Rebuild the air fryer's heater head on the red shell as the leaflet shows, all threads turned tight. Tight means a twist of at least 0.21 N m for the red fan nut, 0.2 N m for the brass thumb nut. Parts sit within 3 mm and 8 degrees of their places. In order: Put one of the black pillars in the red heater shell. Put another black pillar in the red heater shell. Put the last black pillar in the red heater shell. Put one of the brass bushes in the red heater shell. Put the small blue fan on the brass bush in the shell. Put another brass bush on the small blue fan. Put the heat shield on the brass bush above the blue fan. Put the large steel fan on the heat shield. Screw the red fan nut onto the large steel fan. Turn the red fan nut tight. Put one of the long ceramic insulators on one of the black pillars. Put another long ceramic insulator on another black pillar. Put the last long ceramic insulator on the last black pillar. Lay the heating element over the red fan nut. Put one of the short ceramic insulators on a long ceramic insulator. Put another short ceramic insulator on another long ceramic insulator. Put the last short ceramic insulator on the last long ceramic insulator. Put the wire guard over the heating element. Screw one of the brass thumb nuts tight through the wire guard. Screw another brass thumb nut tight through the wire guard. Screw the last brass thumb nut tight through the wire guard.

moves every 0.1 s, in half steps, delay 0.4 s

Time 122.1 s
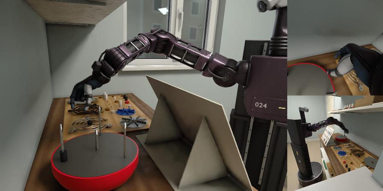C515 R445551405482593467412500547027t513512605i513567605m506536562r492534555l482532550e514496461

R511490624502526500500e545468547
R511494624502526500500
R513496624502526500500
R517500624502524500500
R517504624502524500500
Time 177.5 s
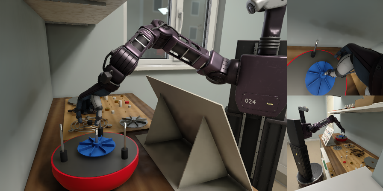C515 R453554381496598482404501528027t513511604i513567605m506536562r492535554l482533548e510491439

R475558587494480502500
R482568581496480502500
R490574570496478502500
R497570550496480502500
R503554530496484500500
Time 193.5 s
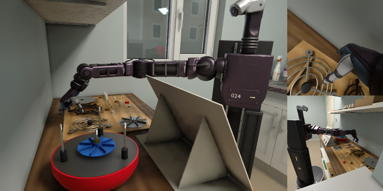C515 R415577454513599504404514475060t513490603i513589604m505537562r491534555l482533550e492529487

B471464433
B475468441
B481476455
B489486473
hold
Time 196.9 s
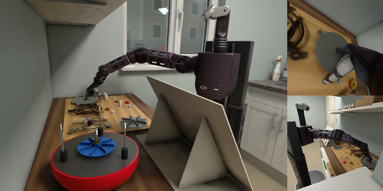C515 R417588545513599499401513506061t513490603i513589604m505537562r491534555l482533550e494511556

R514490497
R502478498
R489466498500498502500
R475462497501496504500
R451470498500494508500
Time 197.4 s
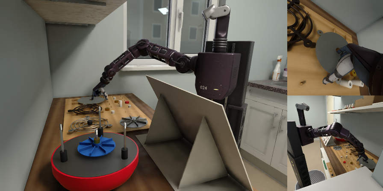C515 R425587545513599499401514506061t513490603i513589604m505537562r491534555l482533550e497502556

R428480496500490510500
R414488497501488514500
R411490495501486516500
R426492499501490514500
R448496504500494510500
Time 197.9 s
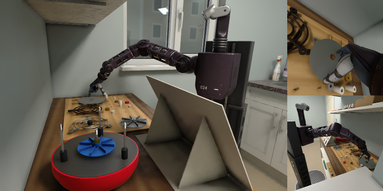C515 R416580545509600499400509502060t513490603i513589604m505537562r491534555l482533550e496507557

R474500503
hold
hold
hold
hold
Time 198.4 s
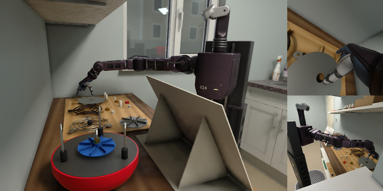C515 R400579545501600499400501494060t513490603i513589604m505537562r491534555l482533550e490532551

hold
hold
R505498497
hold
hold
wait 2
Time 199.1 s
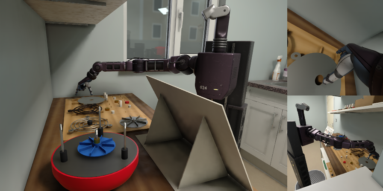C515 R399579545500600500400500494060t513490603i513589604m505537562r491534555l482533550e490532551

hold
R504498497
hold
hold
hold
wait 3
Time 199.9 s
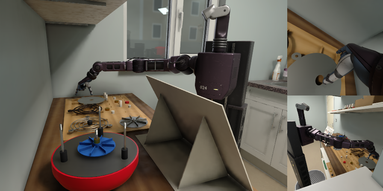C515 R399579545500600500400500494060t513490603i513589604m505537562r491534555l482533550e490532551

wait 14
R502516500
R500534500500498500500
R500546500
R502544498
R504536499
R504526499
R504514499
hold
hold
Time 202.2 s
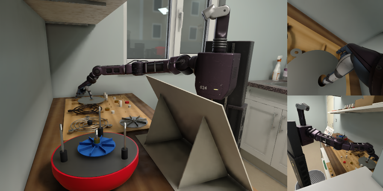C515 R399587545500600500400500493060t513490603i513589604m505537562r491534555l482533550e489538548

hold
hold
hold
Rt500510501i500495501
hold
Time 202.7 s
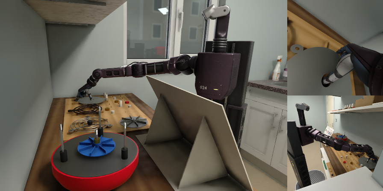C515 R399590545500600500400500493060t513490603i513589604m505537562r491534555l482533550e489539547

Rt500509501i500495501
Rt500508500i500493500
Rt500502500
Ri500495500
Rt500503500
Rt500511501i500491501m500500499l500500499
Rt500518500i500484501m500500497r500500498l500500498
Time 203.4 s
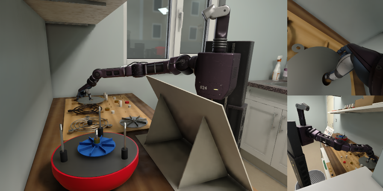C515 R399590545500600500400500493043t513501604i513578605m505537562r491534555l482533550e489539547

Rt501521499i501480500
Rm501500497r500500498l501500498
Rm501500497r500500498l501501498
Rr500500498
Rm500500497r500500498l500500498
hold
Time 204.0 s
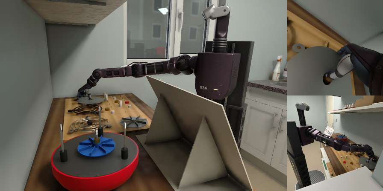C515 R399590545500600500400500493039t513505604i513576606m505537559r492534553l482533548e489539547

Rm500500498r500500498l500500498
R504490499m500500498r500500498
R504480499
R508464500500506500500m500501498r500501498l500501498
R513452502500516500500
R523438502500526502500
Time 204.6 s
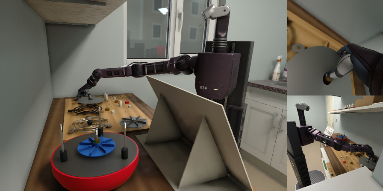C515 R399590545500600500400500493039t513505605i513576606m506537554r492534550l482534545e489539548

R534434497500534500500
R546434495500538500500
R554432495498542498500r500501499
R558430496498544498500
R560428492500544498500
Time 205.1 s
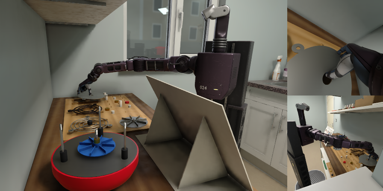C515 R402579546499600501400499508039t513505605i513575606m506538552r492535548l482535543e491522554

R559428488500544500500
R558428482500544500500
R557430478500544500500
R556432474500544498500
R553434471500544498500
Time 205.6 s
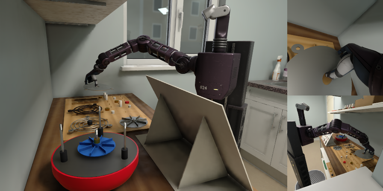C515 R415563544500600500410500543038t513505605i513574605m506538552r492535547l482535543e498493551

R551438467500544498500
R548442466500544500500
R546450464500542500500
R542456467498542500500
R537464470498542498500e503472454
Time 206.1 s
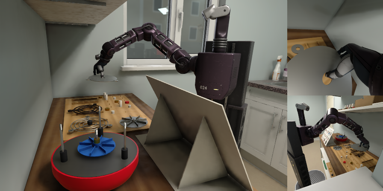C515 R428547539500600501432499573038t513505605i513574605m506538552r492535547l482535543e504478545

R526472478500538498500e499478453
R515482485500530498500e494490462
R507492493500518500500
hold
hold
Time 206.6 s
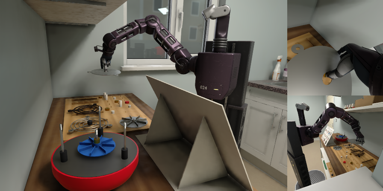C515 R438538532500600500461500592038t513505605i513574605m506538552r492535547l482535543e507469534

R504498499
hold
B501502502
B506510509
B515523521
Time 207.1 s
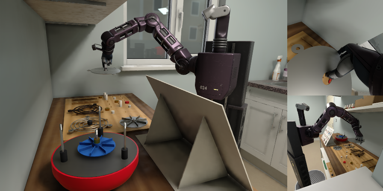C515 R438537531500600500468499595038t513505605i513574605m506538552r492535547l482535543e506469532

R504496491500500500500 B523536534
B528545542
B529548544
B526543539
B520532530
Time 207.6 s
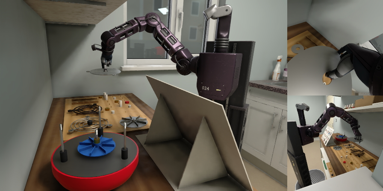C515 R440537516500600500463500593038t513505605i513574605m506538552r492535547l482535543e508469518

B511518517
B507509510
B511512514
B523523526
B532535538
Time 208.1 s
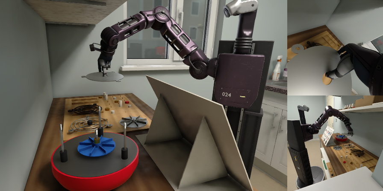C515 R448537473500600501453499588038t513505605i513574605m506538552r492535547l482535543e514469487

B537541544
B536541543
B531534536
B520522524
B510510512
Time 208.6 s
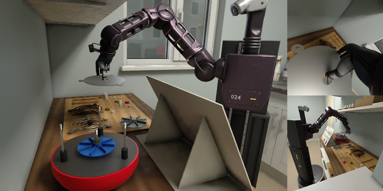C515 R456537436500600501443499582038t513505605i513574605m506538552r492535547l482535543e519469461

B509507510
B519514520
B532525533
B542533542
B544535544
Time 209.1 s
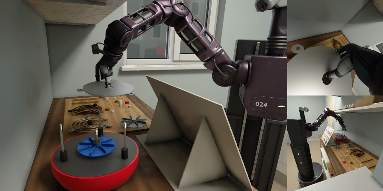C515 R461537416500600500437500578038t513505605i513574605m506538552r492535547l482535543e525469440

B540533540
B530525530
B516513516
hold
hold
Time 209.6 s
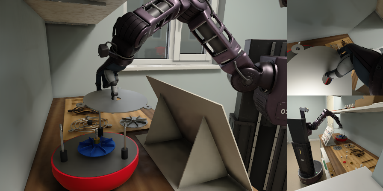C515 R476537370500600501427499569038t513505605i513574605m506538552r492535547l482535543e535469404

hold
hold
hold
hold
hold
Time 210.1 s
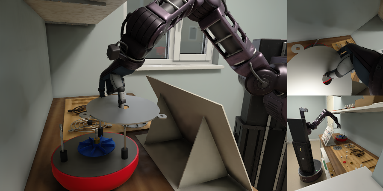C515 R479537364500600500426500567038t513505605i513574605m506538552r492535547l482535543e538469397

hold
hold
hold
R506518496
R506538494
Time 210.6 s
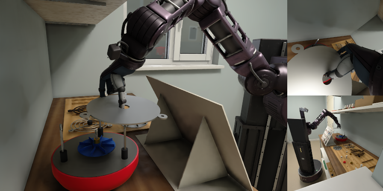C515 R479537363500600500426500567038t513505605i513574605m506538552r492535547l482535543e538469397

R509550490500498500500
R509546490
R511530493
hold
hold
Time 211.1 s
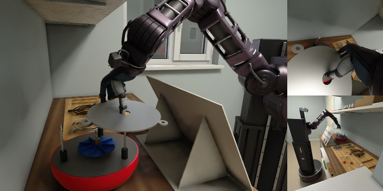C515 R480543362500600500425500567038t513505605i513574605m506538552r492535547l482535543e536471395

hold
hold
hold
R500498500
hold
hold
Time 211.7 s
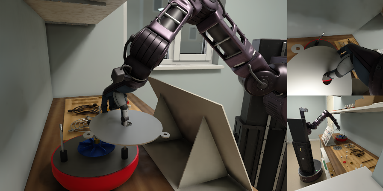C515 R481547361500600500425500566038t513505605i513574605m506538552r492535547l482535543e536472394

hold
R487500515498500499500
R471500530497502497500
R457502543495502496500
R451502547495502496500
R448502548497502497500
R448502550497502497500
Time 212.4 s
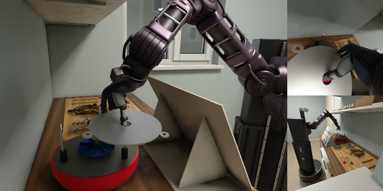C515 R479547362500600500425500566038t513505605i513574605m506538552r492535547l482535543e534473396

R448502550497504497500e480526523
R448502550494504498500e480526521
R454502544496502499500
R462504538496502499500
R477508524
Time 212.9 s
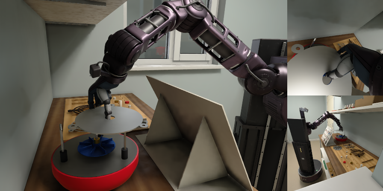C515 R466548374504600496426506567038t513505605i513574605m506538552r492535547l482535543e529479404

R492514510
R503514499
R505514497
R503512499
R502510501
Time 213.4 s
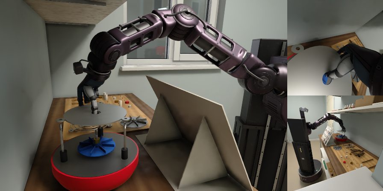C515 R457550383505600493428509569038t513505605i513574605m506538552r492535547l482535543e526484407

hold
R503500499
hold
hold
R500496500
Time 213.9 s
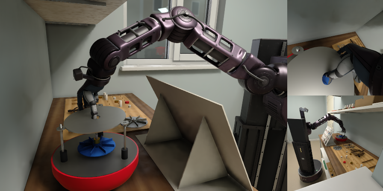C515 R457554383505600493428509569038t513505605i513574605m506538552r492535547l482535543e525485407

R500492500
R501492496500498500500
R504494495500496500500
R506498496
hold
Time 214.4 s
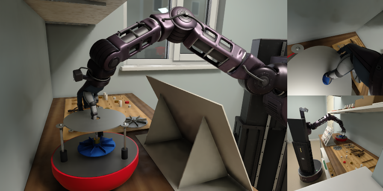C515 R457553383505600493428508569038t513505605i513574605m506538552r492535547l482535543e525485407

R506498500
R508498502500504500500
R507498504
R504498506500506500500
R501498504
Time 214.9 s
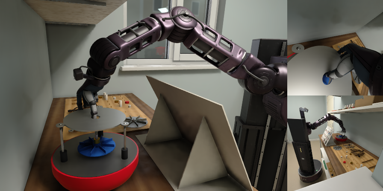C515 R457553382505600493427508568038t513505605i513574605m506538552r492535547l482535543e525485407

R499498502
R499498497500498500500
R499498496500496500500
hold
R503498497
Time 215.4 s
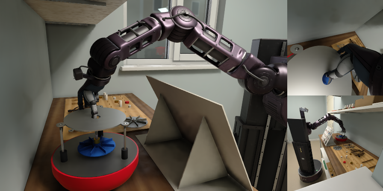C515 R457553383505600493429508570038t513505605i514574606m506538552r492535547l482535543e525485407

R505500497
R506502500
R504502501
R502502501
hold
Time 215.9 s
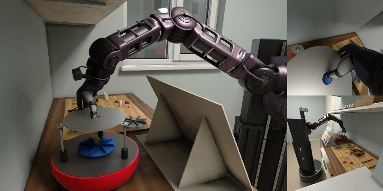C515 R457553383505600493428508569038t513505605i513574605m506538552r492535547l482535543e525485407

hold
hold
R504508501
R504518501
R503524499
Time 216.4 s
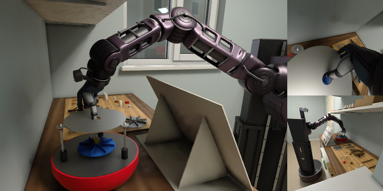C515 R457554383505600493428508569038t513505605i513574605m506538552r492535547l482535543e525485407

R503520499
hold
hold
hold
hold
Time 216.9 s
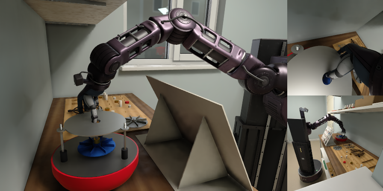C515 R457557383505600493428508569038t513505605i513574605m506538552r492535547l482535543e524487407

hold
R505500497t501510500i500491500
R506500496499500497500t499500500i500499500
R506496496494500494500t500499500i500501500
R505492497487500487500
R504490499481498481500t500499500
R504490501478492476500
R506498506485480482500i500496501
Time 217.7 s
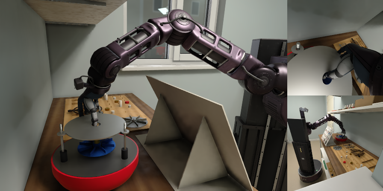C515 R457558382506600493428509569040t513504605i513577605m506538552r492535547l482535543e524487407

R510508509492470491500i500495501
R512518508499468497500i500494501
R513522506501472498500
R510530501501482498500i500493501
R507534498
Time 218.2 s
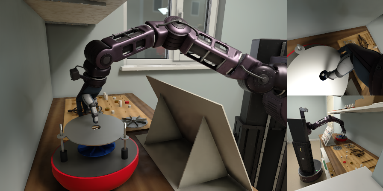C515 R458557383521596481425528560043t513503605i513579605m506538552r492535547l482535543e523491415

R505538497500498500500i501494501e492514491
R505540497i500496500m500499510r500498508l501498507
R505536497t499507500i500493500m500499509
R503532499t500513500i501488500m500500504r500500504l500499503
R502524501m500500497r500500498l500500498
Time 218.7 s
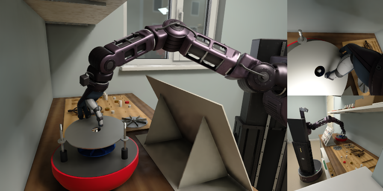C515 R459564385525595484417530547043t514501604i512577605m506538552r492535547l482535543e522493417

R502518501t500507501i501493501m500500497
Rt499503501i500497501m500500497r500500498
Rt499501500i500499500r500501498l500501499
Rt499500500i500499500r500501499
Rt499499499m500500501r500501500l500501500
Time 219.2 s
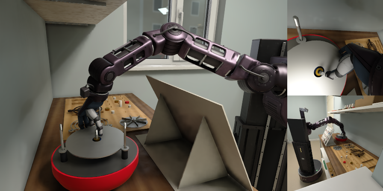C515 R459570385525595484417530547036t514506605i512573605m506537558r492534552l482533547e521496416

Rt500498500i501500501m500500502r500500502l500500501
R500502500i501500500m500500503l500500502
R496500505t499497500r500500502
R490498511m500500502l500499502
R486492517t499500500m500500502r500500502
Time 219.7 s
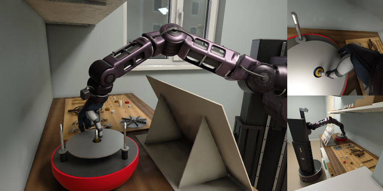C515 R459571385525595484417530547038t513506605i512576605m506537557r492535551l482534546e521496416

R487474515t500499500i500501500m499500504r500499503l501499502
R494448506
R500434500m500500502
R505436497l500500501
R505456497
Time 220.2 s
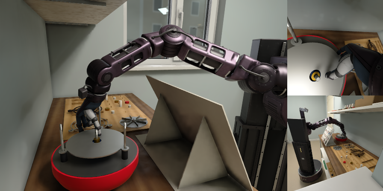C515 R456569388525595484417530547040t512503605i513576605m505537561r492534554l482533549e521497417

R503476499
hold
hold
hold
R503484499t500504500i500495500
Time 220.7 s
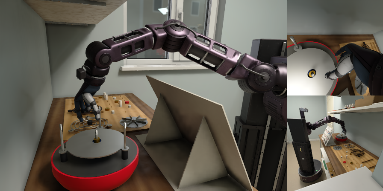C515 R456557388525596484417529547042t513502605i513576605m505537563r492533555l482532550e523492417

R504468499499498502500
R513450504498490506500i500495500
R529444509498480508500t500503500i500496500
R548446516496472511500t500503500
R563456514494468513500t500503500e555448562
R558468509494472511500t500501500i500497500
